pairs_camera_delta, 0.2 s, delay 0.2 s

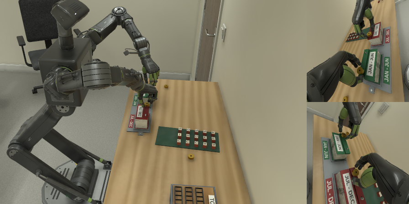R -33 4 1419, 1 81 59, 71 -42 57, 32, tips 15 23 124, 24 70 125, 6 70 125, -10 40 66, -22 39 60. L -23 -102 1580, 0 87 50, -57 -41 71, 32, tips 15 -24 124, 24 -71 125, 7 -71 125, -10 -40 66, -21 -39 59. Base. Camera 880, 3 -83 -55

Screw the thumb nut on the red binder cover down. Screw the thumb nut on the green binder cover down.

R: position x=+3 y=-2 z=+1 rotation rx=+1.0 ry=-14.7 rz=-10.4 grip=+1 thumb thumb_x=+0 thumb_y=-1 thumb_z=+0 index index_x=+0 index_y=+1 index_z=+0 middle middle_x=+0 middle_y=+0 middle_z=+0 ring ring_x=+0 ring_y=+0 ring_z=+0 little little_x=+0 little_y=+0 little_z=+0 | L: position x=+1 y=-1 z=+1 rotation rx=+0.5 ry=-15.9 rz=-10.2 grip=+1 thumb thumb_x=+0 thumb_y=-1 thumb_z=+0 index index_x=-1 index_y=+0 index_z=+0 middle middle_x=+0 middle_y=+0 middle_z=+0 ring ring_x=+0 ring_y=+0 ring_z=-1 little little_x=+0 little_y=+0 little_z=+0 | base forward=+0 left=+0 turn_left=+0.0
